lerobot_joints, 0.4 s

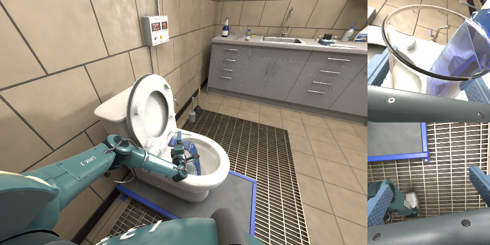R joints -67 49 21 135 -149 52 -151, 201 -368 668, 33 1 -94, -2 -100 -1, 110. L joints 58 15 -121 63 -24 -81 52, 606 174 679, 97 25 -3, -1 -8 -100, 89. Torso joints 304. Base. Head 15 40. Camera 112 22 1241, 74 20 -64, 26 -97 0
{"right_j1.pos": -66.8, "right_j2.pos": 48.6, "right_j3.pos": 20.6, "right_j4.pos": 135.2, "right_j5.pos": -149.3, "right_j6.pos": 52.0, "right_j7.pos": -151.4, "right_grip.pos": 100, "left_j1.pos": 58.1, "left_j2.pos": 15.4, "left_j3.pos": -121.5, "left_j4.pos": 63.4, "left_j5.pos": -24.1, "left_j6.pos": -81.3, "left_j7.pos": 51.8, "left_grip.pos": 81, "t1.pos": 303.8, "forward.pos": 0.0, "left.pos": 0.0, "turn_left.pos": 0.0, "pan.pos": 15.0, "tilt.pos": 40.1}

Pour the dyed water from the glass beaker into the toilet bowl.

{"right_j1.pos": -66.8, "right_j2.pos": 48.5, "right_j3.pos": 20.6, "right_j4.pos": 135.2, "right_j5.pos": -149.3, "right_j6.pos": 51.9, "right_j7.pos": -151.4, "right_grip.pos": 100, "left_j1.pos": 58.5, "left_j2.pos": 13.4, "left_j3.pos": -123.5, "left_j4.pos": 62.3, "left_j5.pos": -24.3, "left_j6.pos": -84.7, "left_j7.pos": 42.4, "left_grip.pos": 72, "t1.pos": 303.9, "forward.pos": 0.2, "left.pos": 0.1, "turn_left.pos": 0.0, "pan.pos": 15.0, "tilt.pos": 40.2}
